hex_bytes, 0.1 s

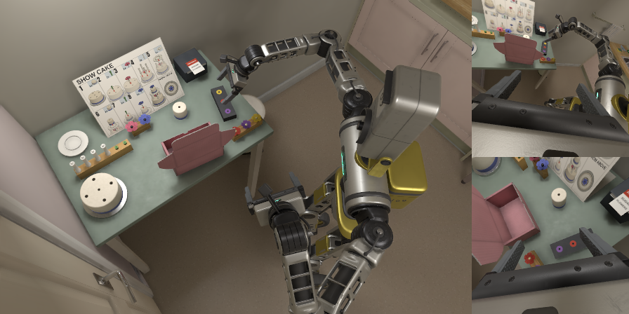R -35 1160 892, -57 82 -11, -18 0 98, 110. L 102 865 361, -12 57 81, 94 -19 27, 110. Base. Camera 1360, 1 89 45, 100 -2 0

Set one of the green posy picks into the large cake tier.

8037F78028008008000008007FE7F880080080000082A7FE7F1
